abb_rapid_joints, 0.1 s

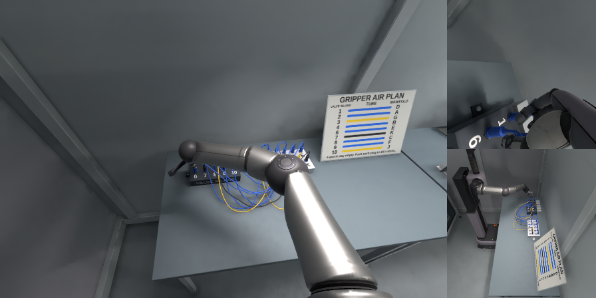R joints 87 8 75 67 56 54 -130, 622 67 102, 7 -19 -98, 93 37 0, 13, tips 13 21 105, 13 58 105, 6 35 60, -8 34 55. Torso joints 826. Base. Camera 133 -9 680, 69 -7 -72, -11 -99 0
MoveAbsJ [87.0,8.5,74.5,67.0,56.4,54.1,-130.3], vmax, fine, tool0;
g_MoveTo 12.5;
Set_thumb [12.7,21.3,104.6];
Set_index [12.7,57.6,105.5];
Set_middle [5.6,35.2,60.3];
Set_ring [-8.3,33.7,54.8];
Set_torso [825.9];
Set_base [0.0,0.0,0.0];

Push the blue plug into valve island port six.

MoveAbsJ [92.2,12.0,78.3,77.0,58.8,61.9,-125.6], vmax, fine, tool0;
g_MoveTo 17.6;
Set_thumb [12.4,18.1,104.1];
Set_index [12.5,61.1,105.5];
Set_middle [5.6,36.2,61.3];
Set_ring [-8.3,33.7,55.4];
Set_torso [822.9];
